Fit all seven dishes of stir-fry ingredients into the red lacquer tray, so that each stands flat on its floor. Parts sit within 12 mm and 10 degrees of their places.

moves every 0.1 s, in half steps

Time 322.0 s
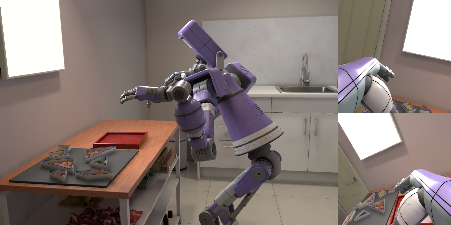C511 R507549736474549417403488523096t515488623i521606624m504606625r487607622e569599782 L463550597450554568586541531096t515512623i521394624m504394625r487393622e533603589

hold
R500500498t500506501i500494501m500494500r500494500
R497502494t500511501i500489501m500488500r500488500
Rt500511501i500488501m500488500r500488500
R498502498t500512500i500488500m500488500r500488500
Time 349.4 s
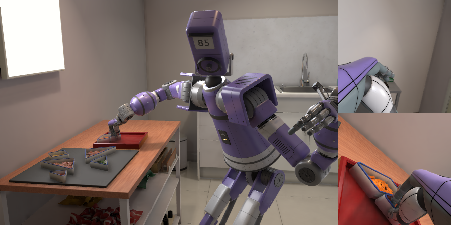C511 R419619716502593538425476562000t515539624i521555625m504554625r487550621e501555716 L584550470417554486511541591096t515512623i521394624m504394625r487393622e622603528

R500504500
hold
hold
Rt500509497i500494498m500498499r500499500
R500500500t500501500i500499500m500499500r500499500
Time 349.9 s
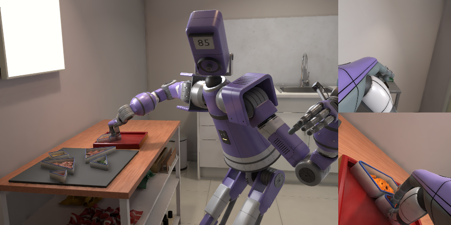C511 R419620716502593538425476562000t515539624i521555625m504554625r487550621e501555716 L584550470417554486511541591096t515512623i521394624m504394625r487393622e622603528

Rt500499500i500501500m500501500r500501500
Rt500499500i500502500m500502500r500502500
R500502500t500498500i500502500m500503500r500503500
Rt500498500i500503500m500503500r500503500
Rt500494500i500505500m500507500r500508500
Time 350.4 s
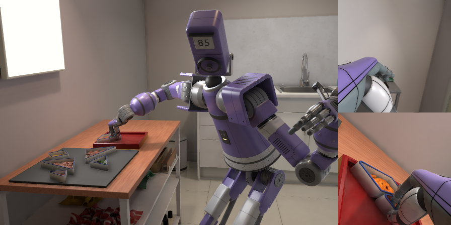C511 R419620716502593538425476562007t515535624i521558625m504557626r487554621e501555716 L584550470417554486511541591096t515512623i521394624m504394625r487393622e622603528

Rt500496500i500506500r500509500
Rr500508500
Rt500499500
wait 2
Ri499501500
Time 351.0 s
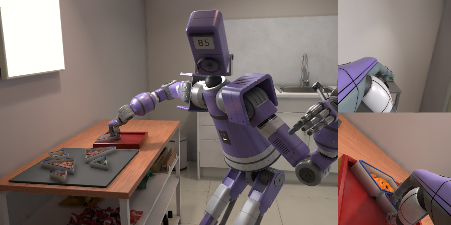C511 R420620716502593538425476562016t515532624i521563625m504563626r487563621e501555716 L584550470417554486511541591096t515512623i521394624m504394625r487393622e622603528

hold
hold
R500478500
R498454498i501500500e517508504
R494442484498496502500i501499500
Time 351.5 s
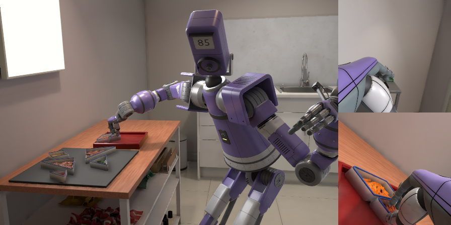C511 R419615716502593538425476562016t515532624i521563625m504563626r487563621e502556716 L584550470417554486511541591096t515512623i521394624m504394625r487393622e621603528

R487444467498490504500
R476460440499482506500i500499500
R465482415499474510500
R460494402499470512500
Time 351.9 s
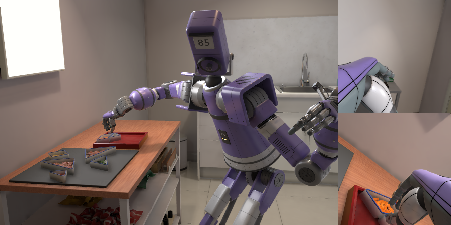C511 R414606704492593536419473552016t515532624i521562625m504563626r487563621e500555716 L584550470417554486511541591096t515512623i521394624m504394625r487393622e621603528

R458498402497468510500
R458500402495468511500
R458500404495470511500
R460500400495470511500
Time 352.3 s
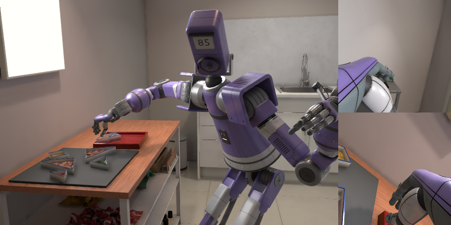C511 R402606679474592529411466530016t515532624i521562625m504563626r487563621e490553712 L584550470417554486511541591096t515512623i521394624m504394625r487393622e621603528

R463500397495470511500
R471500398493470511500
R475500396491470511500
R479500394491470509500
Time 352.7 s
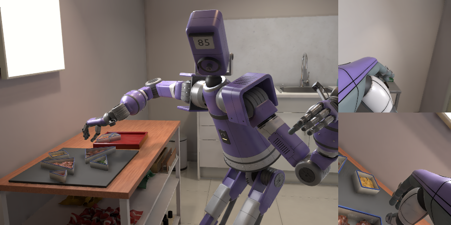C511 R396606655462591517409460511016t515532624i521562625m504563626r487563621e479551705 L584550470417554486511541591096t515512623i521394624m504394625r487393622e621603528

R485500395493470509500
R487502395491468509500
R487510395491468509500e456492464
R482518401491470509500e453492453
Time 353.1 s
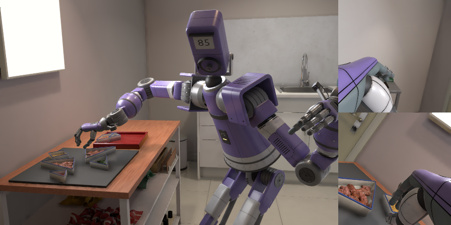C511 R392607631454589502412454493016t515532624i521562625m504563626r487563621e469550698 L584550470417554486511541591096t515512623i521394624m504394625r487393622e621603528

R476524404491470507500
R480528420490476505500
R484522441492484505500
R491512471496490502500
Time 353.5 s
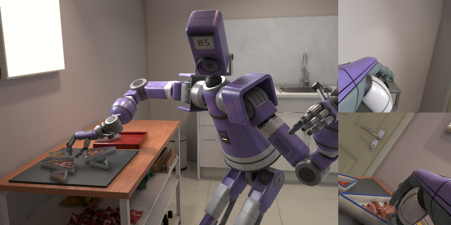C511 R388612616451587490415450482016t515532624i521562625m504563626r487563621e461550688 L584550470417554486511541591096t515512623i521394624m504394625r487393622e621603528

hold
R500500502
hold
R500502500
R500514500
